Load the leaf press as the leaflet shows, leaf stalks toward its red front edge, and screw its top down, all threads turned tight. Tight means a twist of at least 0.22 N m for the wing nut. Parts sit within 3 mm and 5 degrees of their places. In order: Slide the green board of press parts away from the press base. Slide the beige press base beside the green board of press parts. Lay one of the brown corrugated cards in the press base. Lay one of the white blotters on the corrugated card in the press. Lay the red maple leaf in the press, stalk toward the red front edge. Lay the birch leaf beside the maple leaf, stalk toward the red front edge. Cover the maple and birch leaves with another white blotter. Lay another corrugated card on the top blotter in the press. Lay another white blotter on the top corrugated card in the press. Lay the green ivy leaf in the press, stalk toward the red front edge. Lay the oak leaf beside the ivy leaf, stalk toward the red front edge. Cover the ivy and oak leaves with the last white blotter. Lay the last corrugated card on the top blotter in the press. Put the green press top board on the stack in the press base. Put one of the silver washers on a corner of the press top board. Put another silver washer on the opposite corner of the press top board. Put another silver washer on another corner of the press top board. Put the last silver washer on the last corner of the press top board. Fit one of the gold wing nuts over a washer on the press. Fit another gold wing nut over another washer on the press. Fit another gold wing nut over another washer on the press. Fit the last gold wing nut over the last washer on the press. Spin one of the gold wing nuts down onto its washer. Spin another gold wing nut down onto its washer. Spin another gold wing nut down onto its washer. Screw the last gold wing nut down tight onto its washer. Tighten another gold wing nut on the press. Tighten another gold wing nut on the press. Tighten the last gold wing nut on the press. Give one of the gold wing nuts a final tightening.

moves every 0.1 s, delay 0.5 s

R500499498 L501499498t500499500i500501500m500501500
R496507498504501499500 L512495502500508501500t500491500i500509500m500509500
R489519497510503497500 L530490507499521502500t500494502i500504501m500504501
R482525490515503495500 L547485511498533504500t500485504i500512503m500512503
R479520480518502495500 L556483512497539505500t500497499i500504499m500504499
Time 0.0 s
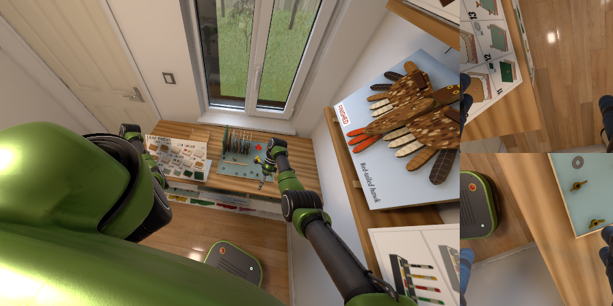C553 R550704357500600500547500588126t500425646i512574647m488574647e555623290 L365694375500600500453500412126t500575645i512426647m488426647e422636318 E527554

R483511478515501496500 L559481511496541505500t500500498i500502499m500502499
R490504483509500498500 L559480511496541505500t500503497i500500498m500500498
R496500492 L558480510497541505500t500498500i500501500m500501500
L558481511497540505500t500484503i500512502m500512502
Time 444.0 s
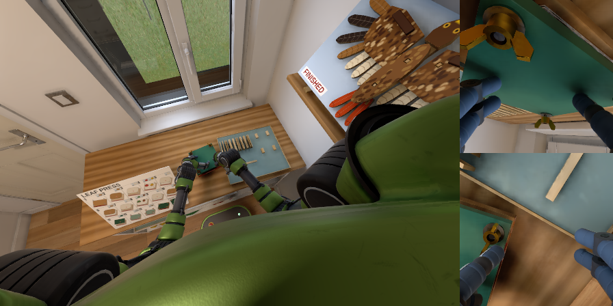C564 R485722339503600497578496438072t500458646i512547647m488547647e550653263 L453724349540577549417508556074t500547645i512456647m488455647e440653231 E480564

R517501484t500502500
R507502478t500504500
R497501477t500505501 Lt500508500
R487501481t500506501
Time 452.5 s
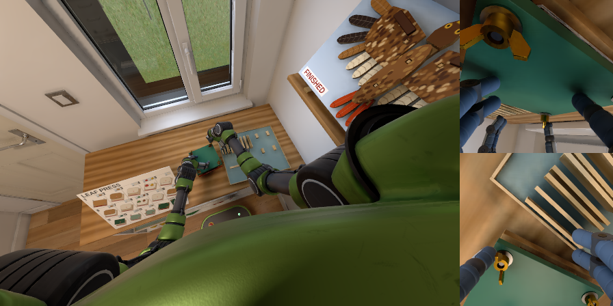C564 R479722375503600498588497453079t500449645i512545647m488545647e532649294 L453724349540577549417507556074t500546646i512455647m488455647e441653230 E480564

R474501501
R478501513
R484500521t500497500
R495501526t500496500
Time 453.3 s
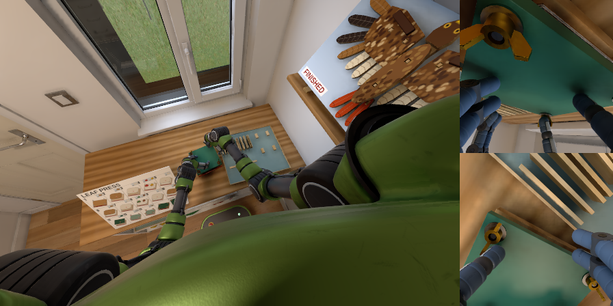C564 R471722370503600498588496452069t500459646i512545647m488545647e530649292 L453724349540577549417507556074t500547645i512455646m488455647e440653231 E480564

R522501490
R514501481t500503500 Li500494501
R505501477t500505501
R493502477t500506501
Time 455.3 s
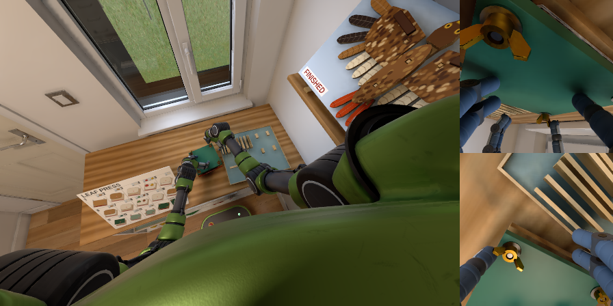C564 R473722376503600498588496453078t500450645i512545647m488545647e529648297 L453724349540577549417507556074t500546646i512455647m488455647e441653231 E480564

R498470502502489498500t500499500i500488500m500488500 Li500494500
R499470502504478496500i500488500m500488500
R499474502506468495500t500503500i500498500m500498500 Lt500507500
R499482502507462494500t500509499i500498499m500498499 Li500494501
R499488503507459494500t500506500i500496500m500496500
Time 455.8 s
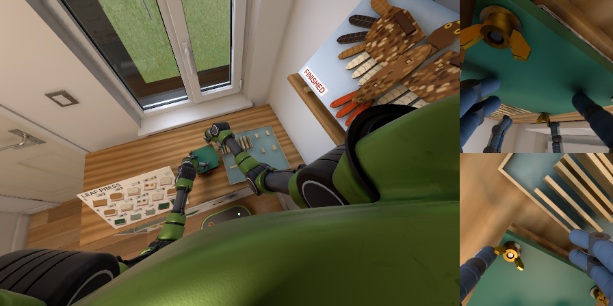C564 R472719376503600499588496453068t500450646i512535647m488535647e529648296 L453724349540577549417507556074t500546646i512455647m488455647e441653230 E480564

R500493503507458493500t500511500m500495500
R500496503506458493500t500512500 Lt500507501
R500498503506458494500t500512500 Li500495502
R500499503506458494500t500512500
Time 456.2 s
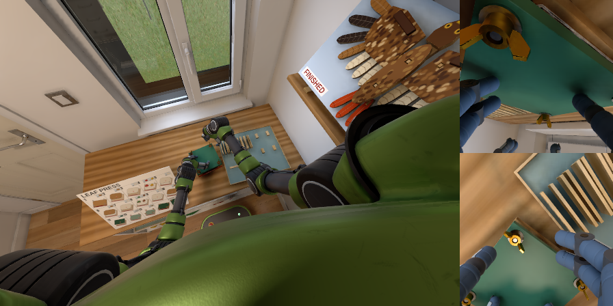C564 R472710376508599507598494482059t500452646i512528647m488528647e529648296 L453724349540577549417507556074t500546645i512454646m488455647e441653231 E480564

R500500504506458494500t500502500i500499500m500499500
R500501504506458494500t500504499i500496499m500496499
R500501504506458495500t500504500i500501500m500500501
R501501504505458495500t500505500i500501500m500501500
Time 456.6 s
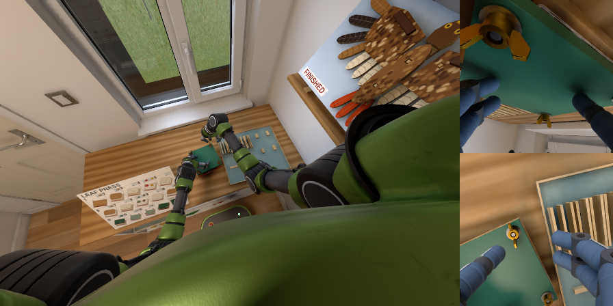C564 R472708377510598518596486524043t500463646i512523647m488523647e528647298 L453724349540577549417507556074t500546645i512454646m488455647e441653230 E480564

R501501504505458495500t500504500
R501501504505458495500i500498499m500498499
R501502503504457495500t500502500i500501500m500501500
R501501503504457496500m500501500 Lt500507501
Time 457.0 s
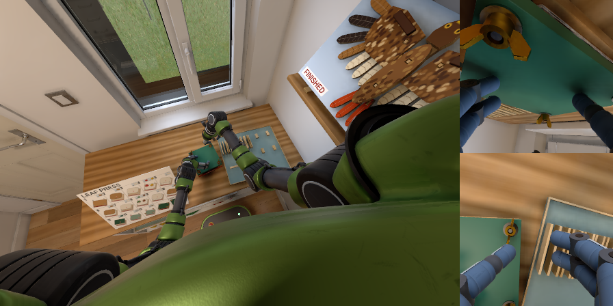C564 R472708378505596529573477565034t500470645i512521646m488522646e526646301 L453724349540577549417508556074t500546645i512455646m488455647e441653231 E480564

R501501504504457496500m500501500
R501501504504458496500
R500502504503458496500
R500502503503457495500
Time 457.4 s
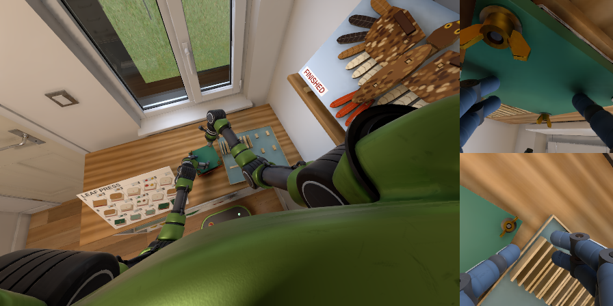C564 R472708380494594535533469589030t500475645i512522646m488522646e525645303 L453724349540577549417508556074t500546645i512455647m488455647e441653230 E480564

R500502503502457495500 Li500496501
R500502503503457495500
R499503503502457496500
R498503503502457496500 Lt500507500
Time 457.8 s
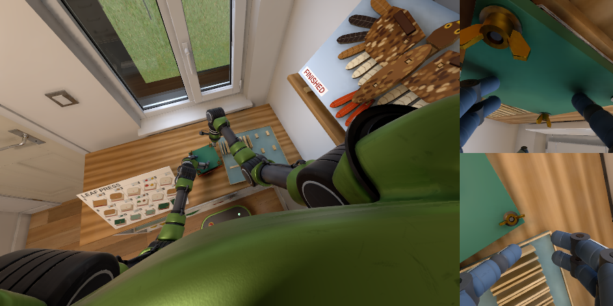C564 R472708381480592532479464591030t500476645i512523646m488523646e524643305 L453724349540577549417507556074t500546646i512455647m488455647e441653230 E480564

R498504502501457496500
R497506500502457495500
R495508499502457495500
R492510498502457496500 Lt500507499
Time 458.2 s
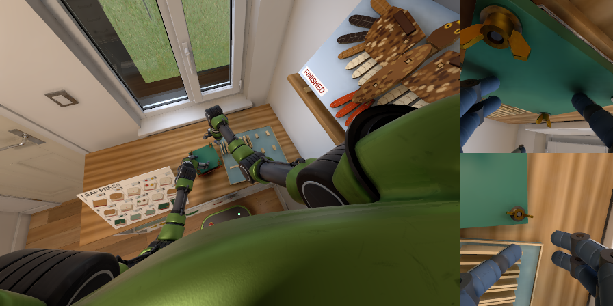C564 R472708381471593523437463568030t500476645i512523646m488523646e522642308 L453724349540577549417507556074t500546646i512455647m488455647e441653230 E480564

R489513495501458496500
R485518492501457496500
R485517492501465497500 Lt500507500
R490512495501478498500
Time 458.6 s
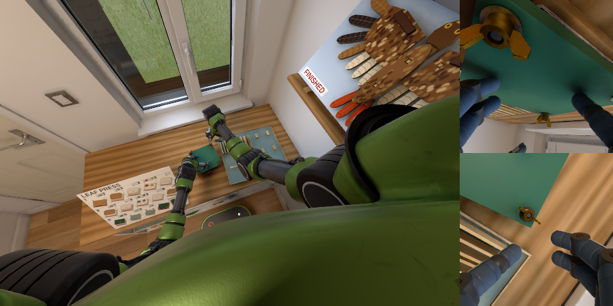C564 R471710381467594508410466528030t500476645i512523646m488523646e519640310 L453724349540577549417507556074t500546646i512455647m488455647e441653230 E480564

hold
hold
hold
Lt500507501
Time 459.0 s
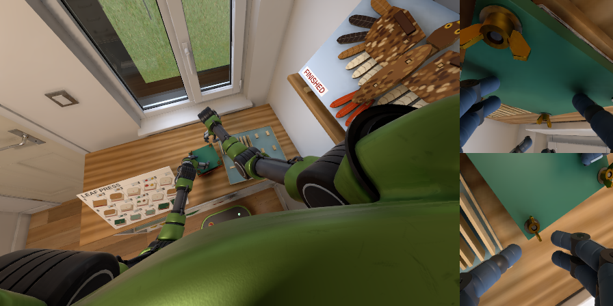C564 R467715378471595494406470483030t500476645i512523646m488523646e515638310 L453724349540577549418508556074t500546645i512455646m488455647e441653230 E480564

hold
R500500500
hold
hold
